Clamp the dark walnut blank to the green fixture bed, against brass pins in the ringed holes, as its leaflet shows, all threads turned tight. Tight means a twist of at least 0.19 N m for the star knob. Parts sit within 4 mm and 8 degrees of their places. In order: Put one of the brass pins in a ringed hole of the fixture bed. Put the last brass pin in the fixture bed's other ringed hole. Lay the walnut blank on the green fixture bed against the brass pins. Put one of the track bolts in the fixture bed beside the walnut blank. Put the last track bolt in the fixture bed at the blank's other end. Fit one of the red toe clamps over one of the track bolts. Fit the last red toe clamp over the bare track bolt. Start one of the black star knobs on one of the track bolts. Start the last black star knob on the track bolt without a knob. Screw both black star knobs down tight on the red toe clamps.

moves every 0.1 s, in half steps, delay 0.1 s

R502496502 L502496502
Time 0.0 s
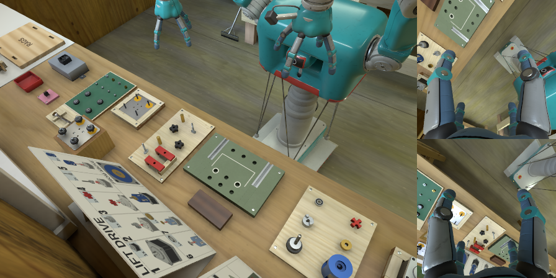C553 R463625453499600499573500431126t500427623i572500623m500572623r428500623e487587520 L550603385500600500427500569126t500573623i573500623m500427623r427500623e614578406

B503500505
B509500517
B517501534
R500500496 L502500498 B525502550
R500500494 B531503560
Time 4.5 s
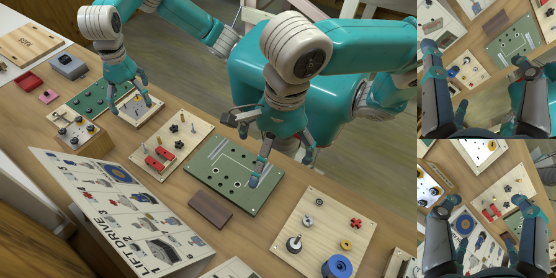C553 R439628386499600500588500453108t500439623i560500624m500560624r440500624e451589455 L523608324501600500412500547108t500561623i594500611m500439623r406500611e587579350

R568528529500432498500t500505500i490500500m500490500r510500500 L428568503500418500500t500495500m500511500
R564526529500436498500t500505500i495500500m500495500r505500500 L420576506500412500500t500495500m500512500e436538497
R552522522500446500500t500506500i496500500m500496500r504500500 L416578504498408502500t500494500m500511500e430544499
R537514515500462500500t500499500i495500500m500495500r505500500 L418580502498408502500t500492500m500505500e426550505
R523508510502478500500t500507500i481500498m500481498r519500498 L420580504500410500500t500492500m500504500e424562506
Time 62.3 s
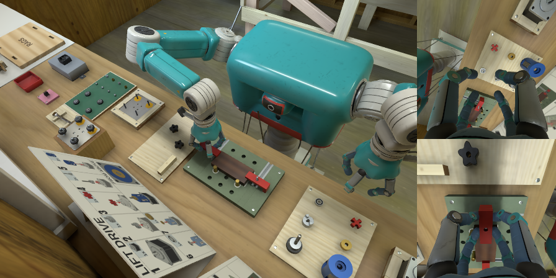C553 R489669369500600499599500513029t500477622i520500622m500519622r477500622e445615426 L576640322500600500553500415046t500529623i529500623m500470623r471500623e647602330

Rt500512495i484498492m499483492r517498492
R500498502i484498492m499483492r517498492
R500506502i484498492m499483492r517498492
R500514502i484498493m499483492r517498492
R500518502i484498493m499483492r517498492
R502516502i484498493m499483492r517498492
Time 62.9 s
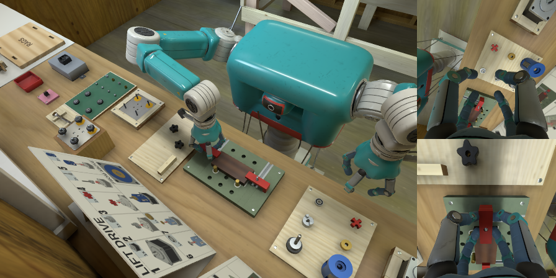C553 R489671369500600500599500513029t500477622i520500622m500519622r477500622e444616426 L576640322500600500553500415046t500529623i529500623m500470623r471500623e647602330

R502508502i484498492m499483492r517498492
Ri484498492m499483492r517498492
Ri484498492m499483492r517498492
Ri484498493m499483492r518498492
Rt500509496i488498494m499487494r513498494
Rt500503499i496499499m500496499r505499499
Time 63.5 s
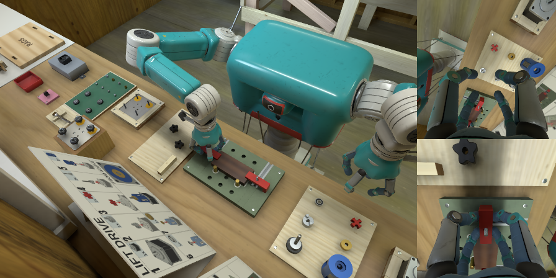C553 R489673369500600500599500513029t500477622i520500622m500519622r477500622e444618425 L576640322500600500553500415046t500529623i529500623m500470623r471500623e647602330

Rt500499500i501500500m500501500r499500500
Rt500498500i502500500m500502500r498500500
R500494502t500497500i503500500m500503500r497500500
R500484502t500496500i504500500m500504500r496500500
R498472502t500492500i511500500m500511500r492500500
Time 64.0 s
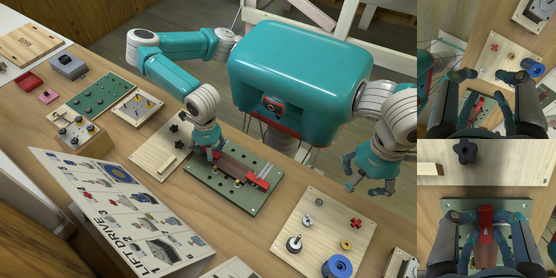C553 R489673369500600500599500513035t500474622i523500623m500522623r474500623e444617425 L576640322500600500553500415046t500529623i529500623m500470623r471500623e647602330

R484460507500498500500i509500500m500509500r494500500e497480518
R467454516t500497500
R448464524500496500500
R436482529500494500500
R430494531500494500500
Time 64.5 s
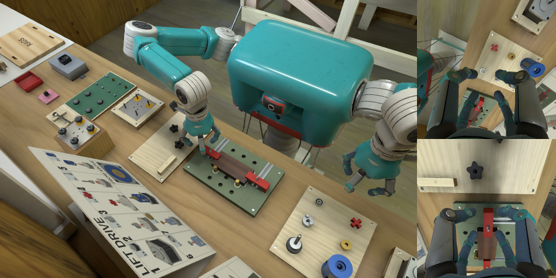C553 R482664372500600500599500514051t500467622i532500623m500532623r468500623e442614432 L576640322500600500553500415046t500529623i529500623m500470623r471500623e647602330

R430500533500494500500
R440512529500494500500e475514546
R455526519500496500500e482512533
R475532512
R490526507500498502500
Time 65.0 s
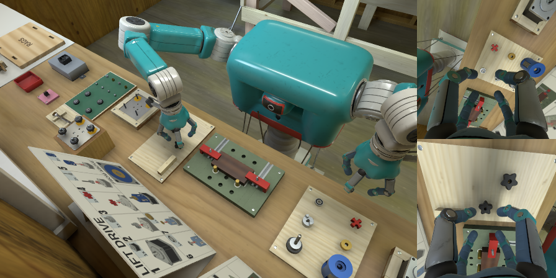C553 R465667379500600500598500519051t500468623i533500623m500532623r467500623e434618444 L576640322500600500553500415046t500529623i529500623m500470623r471500623e647602330

R498514502
hold
hold
R502498502
R502500502t500503500i496500500m500496500r504500500
R502510502m500495500r505500500
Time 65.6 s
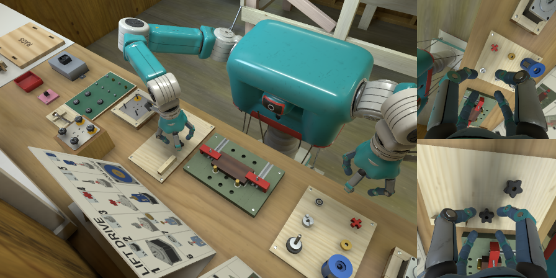C553 R464671380499600500598501520051t500468623i533500623m500532623r467500623e433619445 L576640322500600500553500415046t500529623i529500623m500470623r471500623e647602330

R500520500500502498500t500504500i496500500
R500526500t500503500i496500500m500495500r505500500
R502526500t500503500i496500500m500495500r505500500
R502516502t500503500i496500500m500495500
Rt500503501i496500500m500495500r505500500
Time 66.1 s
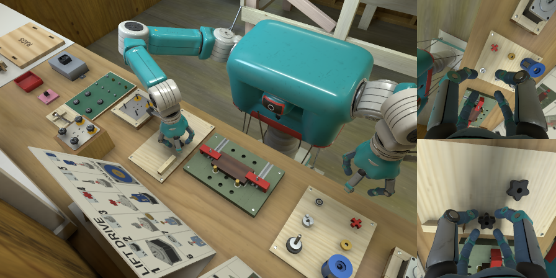C553 R464677380500600500598500519040t500473622i527500623m500526623r474500623e432622444 L576640322500600500553500415046t500529623i529500623m500470623r471500623e647602330

Rt500503501i496500500m500495500r505500500
Rt500504500i496500500m500495500r505500500
Rt500505500i496500500m500495500r505500500
Rt500505500i496500500m500495500r505500500
Rt500501499i499500499m500498499r502500499
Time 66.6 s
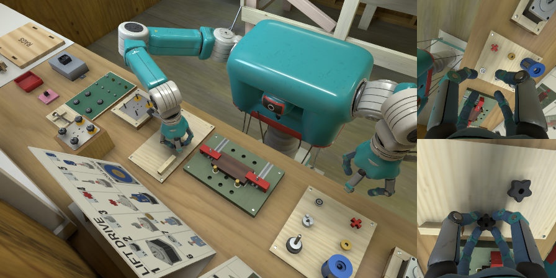C553 R464678380500600500598500519028t500478623i522500623m500520623r480500623e432622445 L576640322500600500553500415046t500529623i529500623m500470623r471500623e647602330

R502494502t500504498i494500498m500493497r507500497
R502484502t500507496i489500495m500488494r512500494
R502470500t500509496i487500494m500486493r514500493
R506448496500494500500r513500494
R515432491500486500500t500507497
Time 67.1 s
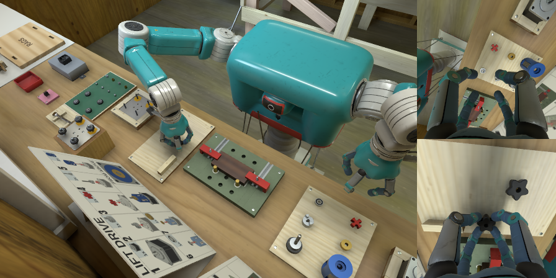C553 R464675380500600500598500519025t500480622i520500622m500518623r481500623e433621445 L576640322500600500553500415046t500529623i529500623m500470623r471500623e647602330

R537440481500470500500e522474470
R556458468500452500500i489500496e530478450
R575476454500436500500
R586486447500426500500
R596490443500418500500
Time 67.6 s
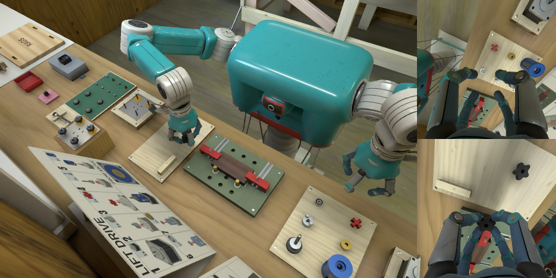C553 R475662372500600500586500552025t500480622i520500622m500518623r481500623e439616434 L576640322500600500553500415046t500529623i529500623m500470623r471500623e647602330

R600490438498414500500e564502413
R602492438498412498500e572500418
R602490438498412498500
R600490438498414498500
R594490443498416500500
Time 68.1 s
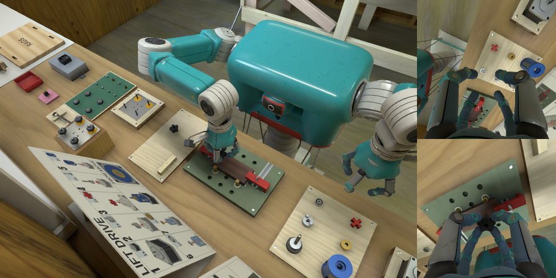C553 R502660356500600500524500597025t500480622i520500622m500518623r481500623e457617411 L576640322500600500553500415046t500529623i529500623m500470623r471500623e647602330

R583492452498428500500
R567494461500442500500e572502465
R544496473500460500500
R527496484498476500500
R512496493498488498500
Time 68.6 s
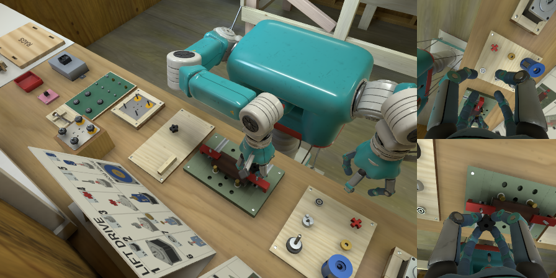C553 R521659344500600500465499594025t500480622i520500622m500518623r481500623e477619399 L576640322500600500553500415046t500529623i529500623m500470623r471500623e647602330

R504496500i489501495m499487494r513501494
hold
hold
R502510500i489501495m499486493r514501493
R502522500i489501495m499486493r514501493
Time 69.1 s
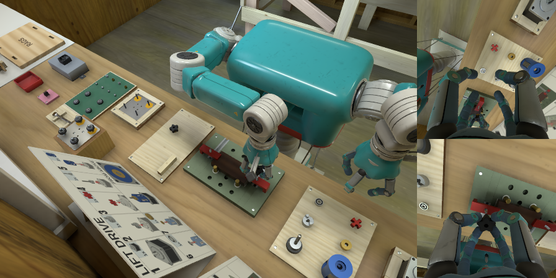C553 R523659343501600500460501592025t500480622i520500622m500518623r481500623e479619398 L576640322500600500553500415046t500529623i529500623m500470623r471500623e647602330

R502524502i489501496m499486494r513501494
R500520502i489501495m499487494r513501494
R500512502i489501495m499487494r513501494
R500508502i489501495m499486494r513501494
R500506502i489501495m499486493r513501494
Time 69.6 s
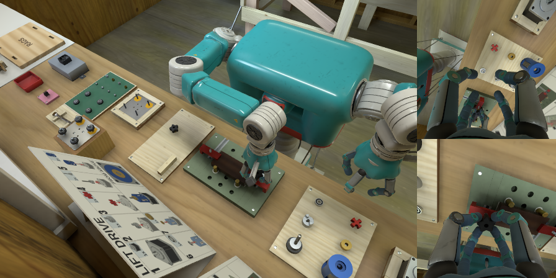C553 R523665342501600500460501592025t500480622i520500622m500518623r481500623e477623398 L576640322500600500553500415046t500529623i529500623m500470623r471500623e647602330

R500506502i489501495m499486493r513501494
R502502500i489502495m499486493r513502494
Ri489502495m499487494r513502494
Rt500506498i489502495m499487494r513502494
Ri489502496m499487494r513502494
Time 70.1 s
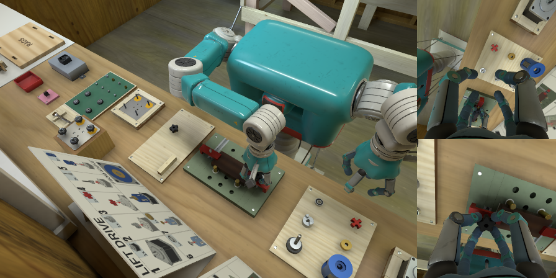C553 R523667342501600500460501592025t500480622i520500622m500518623r481500623e477624397 L576640322500600500553500415046t500529623i529500623m500470623r471500623e647602330

R500498502i489502496m499486494r513502494
R500504502i489502495m499486493r513502493
R500508502500508500500i489502495m499486494r513502494
R500506502500548502500i489502495m499486493r513502494e500494502
R502500502500592502500i489502495m499487494r513502494
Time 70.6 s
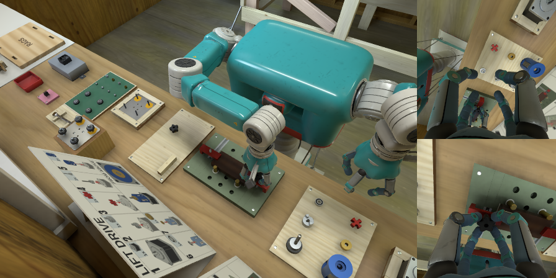C553 R523668342501600500462500592025t500480623i520500622m500518623r481500623e477624397 L576640322500600500553500415046t500529623i529500623m500470623r471500623e647602330

R502500500500614500500i489502495m498487494r513502494e502486504
R500500500500618500500i489502495m498487494r514502494
R500500502502618502500i489502495m498487494r513502494e504486504
R500500502502618502500i489502495m498487493r513502494
R500500502500620500500i489502495m498486493r513502494e504482504
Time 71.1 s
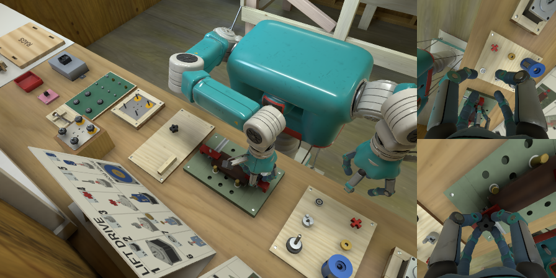C553 R523668342500600500554500584024t500480623i520500622m500518623r481500623e478620398 L576640322500600500553500415046t500529623i529500623m500470623r471500623e647602330

R500500502500620500500i489502495m498487494r513502494
R500500502502618502500i489502495m498487494r514502494e507480508
R500500502502618502500i489502495m498487494r514502494
R500500502502618502500i489502495m498487494r514502494
R500500502500618502500i489502495m498487494r514502494e508482505
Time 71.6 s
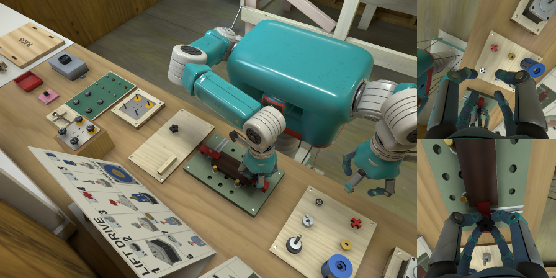C553 R523668342500600500600500490024t500480622i520500622m500518622r481500623e479616400 L576640322500600500553500415046t500529623i529500623m500470623r471500623e647602330

R500502504500618502500i489502495m498488494r514502494
R500502504502618500500i489502495m498488494r514502494e511476507
R500502504502618500500i489502496m498488495r514502494
R500502502502618502500i489502495m498488495r514502494
R502502502502620502500i489502495m498488495r514502494e519480507
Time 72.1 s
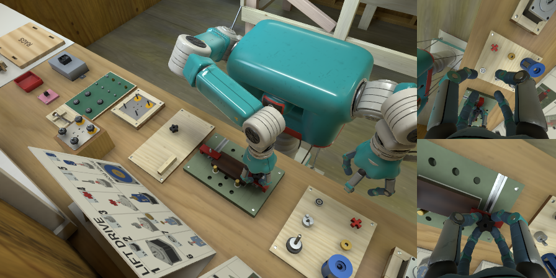C553 R523668342500600499538499408024t500480623i520500622m500518622r481500622e482610402 L576640322500600500553500415046t500529623i529500623m500470623r471500623e647602330

R502502504502618500500i489502495m498488495r514502494
R502502504500618500500i489502496m498488495r514502494e515478509
R500502504502618500500i489502496m498488495r514502494
R502502504502618502500i489502496m498488495r514502494e525478508
R502502502502618502500i489502495m498488495r514502494
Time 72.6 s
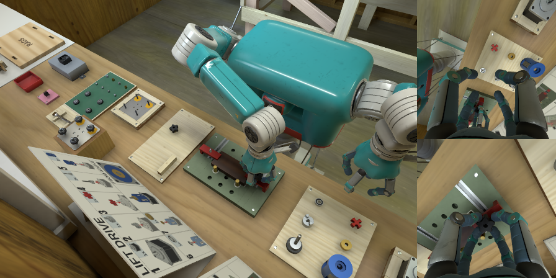C553 R523668342500600499436500423024t500480623i520500622m500518622r481500623e486604404 L576640322500600500553500415046t500529623i529500623m500470623r471500623e647602330

R502502502500618500500i489502495m498488495r514502494
R502502502500620500500i489502496m498488495r514502494e508492503
R502502502502620500500i489502496m498488495r514502494e504498500
R502502502502610500500i489502496m498488495r514502494
R502502502500570502500i489502496m498488495r514502494
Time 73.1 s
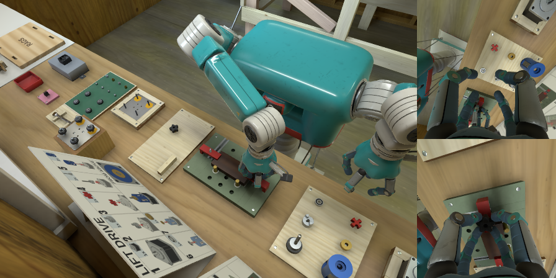C553 R523668342500600500402500522024t500480622i520500622m500518622r481500623e490601405 L576640322500600500553500415046t500529623i529500623m500470623r471500623e647602330

Ri489502496m498487495r514502494
R502502502500504500500i489502496m498487495r514502494
Ri489502496m498488495r514502494
Rt500504498i492502497m498491496r511502496
Rt500501499i497501499m499497499r504501499
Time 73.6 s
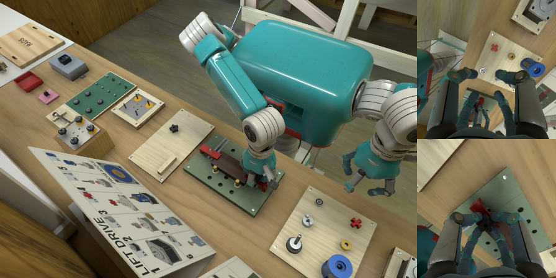C553 R523668342500600499414500551024t500480622i520500622m500518622r481500623e491599406 L576640322500600500553500415046t500529623i529500623m500470623r471500623e647602330

R502500500t500499500i501500500m500501500r499500500
Rt500498500i502500500m500502500r498500500
R502498502t500497500i503500500m500503500r497500500
R502486502500498500500t500496500i504500500m500504500r496500500
R498472506500494500500t500490500i510500500m500512500r489500500
R483466517500484500500
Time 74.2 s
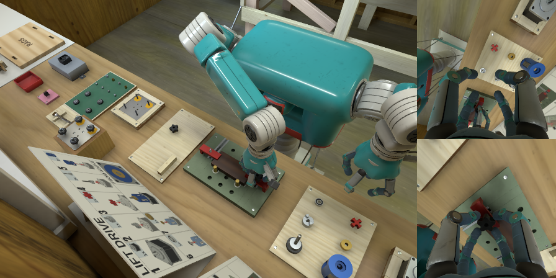C553 R523666343500600500414500550033t500476623i524500623m500522623r476500623e491599406 L576640322500600500553500415046t500529623i529500623m500470623r471500623e647602330

R466466531500470500500
R447478544500454500500
R432490557500438500500
R419498570500426498500e406488559
R410498579500418498500e401494572
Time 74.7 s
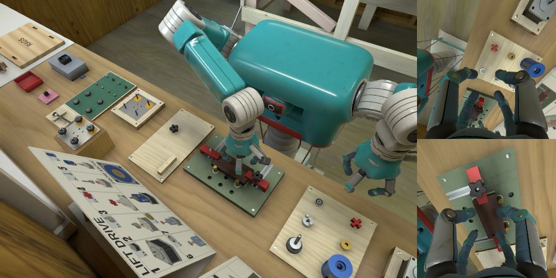C553 R510661353500600499401500512050t500468623i532500623m500532623r467500623e478595414 L576640322500600500553500415046t500529623i529500623m500470623r471500623e647602330

R406498583500416500500e399506578
R406496581500414500500e404518579
R406496581500414500500e412524585
R408498581500414500500e420528590
R408498581500414500500e429532594
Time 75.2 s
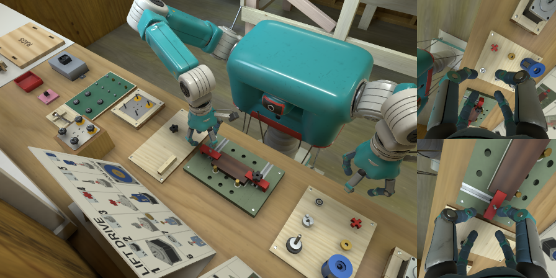C553 R484662375500600499421500439051t500468623i532500623m500532623r467500623e452597435 L576640322500600500553500415046t500529623i529500623m500470623r471500623e647602330

R408496579500416500500e441534595
R415498572502424500500e454534588
R428504561502434500500e465532575
R447522546500448500500e474530556
R462540533500462500500e481528538
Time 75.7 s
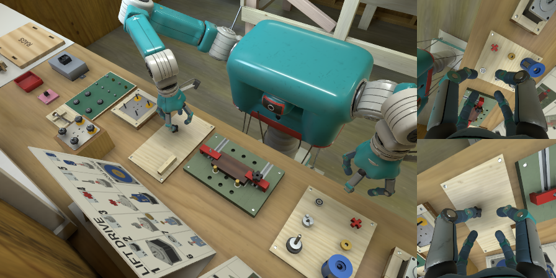C553 R462663394501600500478500403051t500468623i532500623m500532623r467500623e437606459 L576640322500600500553500415046t500529623i529500623m500470623r471500623e647602330

R479544518500480500500
R494534506500492500500
R500516502
hold
hold
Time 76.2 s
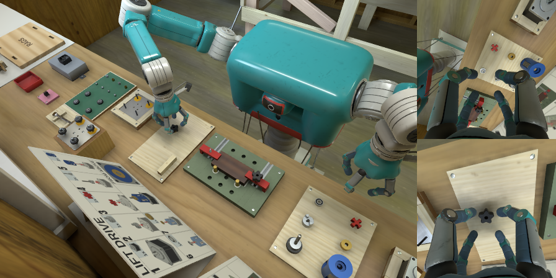C553 R458671397501600500492500400051t500468623i532500623m500532623r467500623e433611465 L576640322500600500553500415046t500529623i529500623m500470623r471500623e647602330

R500510502t500503500i497500500m500497500r504500500
R502522502500502502500i496500500m500496500r505500500
R502526502t500504500
R502522502t500503500i496500500m500496500r505500500
R500514502t500503500i496500500m500496500r505500500
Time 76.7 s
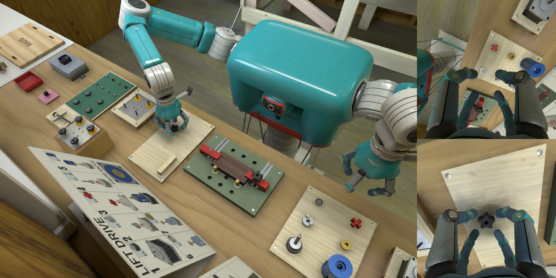C553 R458676397500600500491500400043t500472622i529500623m500529623r472500623e433612464 L576640322500600500553500415046t500529623i529500623m500470623r471500623e647602330

Rt500503500i496500500m500496500r505500500
Rt500503501i496500501m500496501r505500500
Rt500503501i496500501m500496501r505500500
Rt500504500i495500500m500495500r505500500
Rt500505500i494500500m500494500r505500500
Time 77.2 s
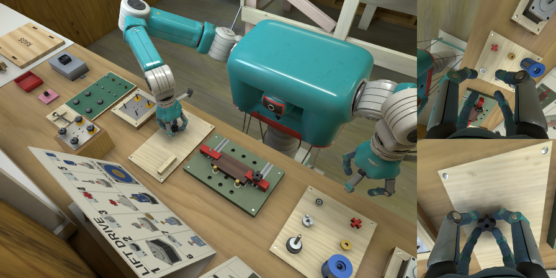C553 R458678397500600500491500400033t500476623i523500624m500523624r479500623e432613464 L576640322500600500553500415046t500529623i529500623m500470623r471500623e647602330

Rt500505500i494500500m500494500r505500500
R500494502t500503500i499500500m500499500r501500500
R500482502t500503498i494500497m500494497r506500497
R502464500500498500500t500506496i489500494m500488494r511500494
R506442496500486500500t500509495i486500493m500484492r514500493
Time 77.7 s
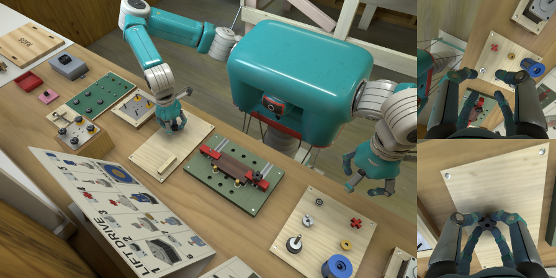C553 R458675397500600500491500400027t500480623i520500623m500520624r482500623e433613464 L576640322500600500553500415046t500529623i529500623m500470623r471500623e647602330

R511428491500468500500t500508496m500485493
R523442482500434500500i488500495e512480477
R532466474500402500500t500507497m500486494e511488461
R536484469502388500500e506500451
R536492467500386498500e504508450
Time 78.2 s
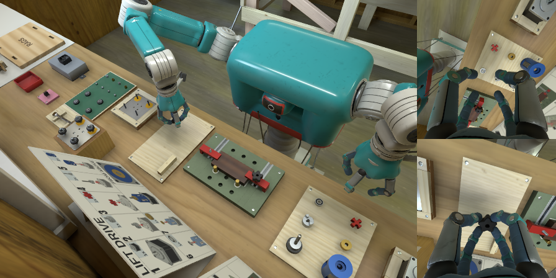C553 R463663392499600500546500411026t500481622i518500623m500520623r482500623e435608460 L576640322500600500553500415046t500529623i529500623m500470623r471500623e647602330

R536494469500386498500e504510452
R538494469500384498500e504512452
R538494469500384498500e506512451
R536494469498386498500e509512453
R536494469498386498500e510514451
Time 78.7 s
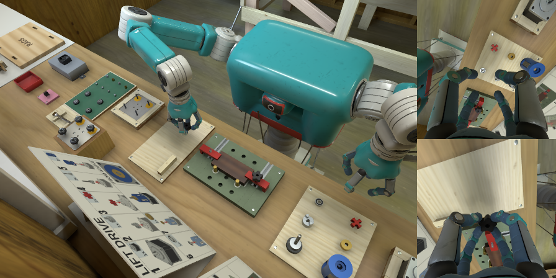C553 R473662384500600501600500496026t500481622i518500623m500520623r482500623e437611447 L576640322500600500553500415046t500529623i529500623m500470623r471500623e647602330

R536494467498384500500e512516449
R538494467500384500500e514516449
R538494469500384498500e515518453
R536492469500386498500e519516452
R536492469498386498500e519520452
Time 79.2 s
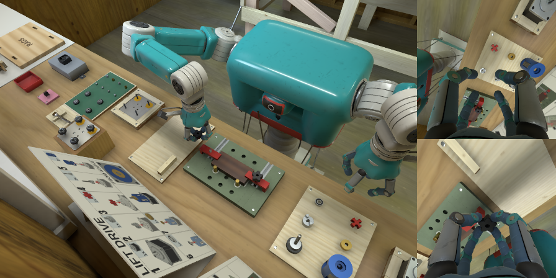C553 R483661375500600500552500586026t500481622i518500623m500520623r482500623e440615433 L576640322500600500553500415046t500529623i529500623m500470623r471500623e647602330

R534494471498392500500i489501495m499485493r513501494e519518456
R530496476500406500500e519514462
R523494482500432500500
R513496489500456500500
R506496496500478500500
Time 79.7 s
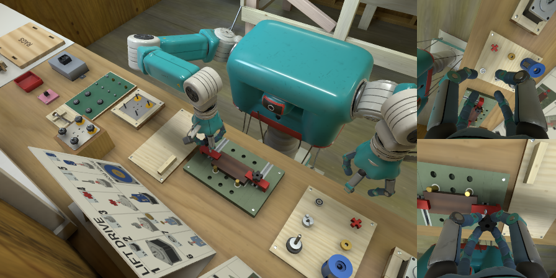C553 R490660368499600500473500596026t500481622i518500623m500520623r482500623e445619423 L576640322500600500553500415046t500529623i529500623m500470623r471500623e647602330

hold
Ri489501495m499485493r513501494
Ri489501495m499485493r513501494
R500498502i489501495m499485493r513501494
R500508502i489501495m499485493r513501494
R500516502i489501495m499485493r513501494
R502520502i489502495m498485493r513502494
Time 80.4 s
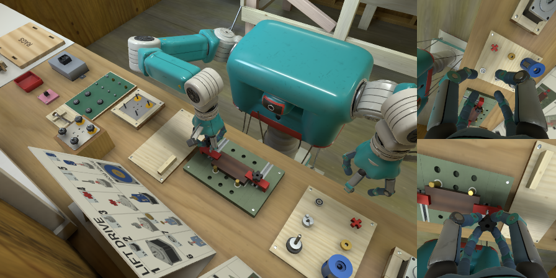C553 R490660367499600500467500594026t500481622i518500623m500520623r482500623e445620422 L576640322500600500553500415046t500529623i529500623m500470623r471500623e647602330

R502516502i489502495m498485493r513502494
R500512502i489502495m498485493r513502494
R500510502i489502496m498485493r513502494
R500508502i489502496m498485493r513502494
R502506502i489502495m498485493r513502494
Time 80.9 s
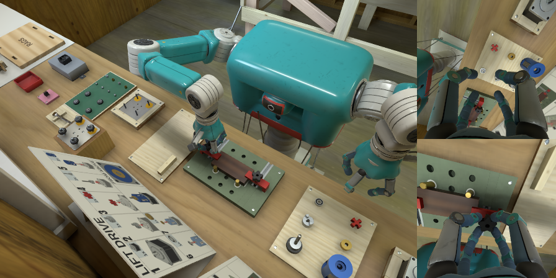C553 R490665368499600500467499595026t500481622i519500623m500520623r482500623e444623421 L576640322500600500553500415046t500529623i529500623m500470623r471500623e647602330

Ri489502495m498485493r513502494
Rt500507498i489502495m498485493r513502494
Ri489502495m498485493r513502494
Ri489502495m498485493r513502494
Ri489502495m498485493r513502494
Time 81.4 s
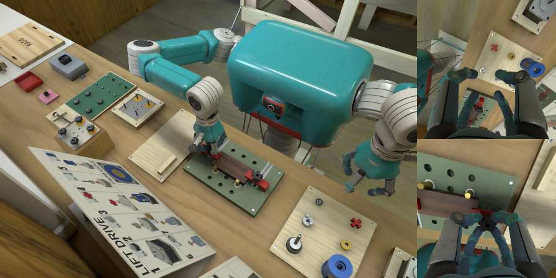C553 R491666368499600500467500595026t500480623i518500623m500520623r482500623e444623421 L576640322500600500553500415046t500529623i529500623m500470623r471500623e647602330

R500502502t500507497i489502495m498485493r513502494
R500508502500508500500i489502495m498485493r513502494
R500506500500548500500i489502496m498485493r513502494e500492504
R500502500500590500500i489502496m498485493r513502494
R502498502500612502500i489502495m498485492r513502494
